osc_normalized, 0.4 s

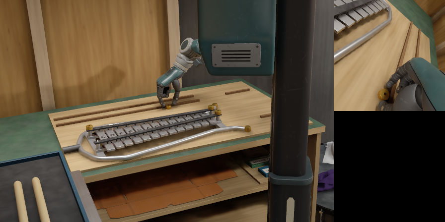R 316 -612 32, 2 1 -100, 87 50 2, 15, tips 15 25 124, 15 68 125, 7 43 74, -10 40 66, -22 39 60. Base. Camera -10 1125 692, 18 -91 -37, -98 -17 -5

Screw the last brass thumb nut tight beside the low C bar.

[-0.002, -0.001, -0.056, 0.000, 0.000, 0.000, 0.68, 0.000, 0.000, 0.000, 0.000, 0.000, 0.000, 0.000, 0.000, 0.000, 0.000, 0.000, 0.000, 0.000, 0.000, 0.000, 0.000, 0.000, 0.000]
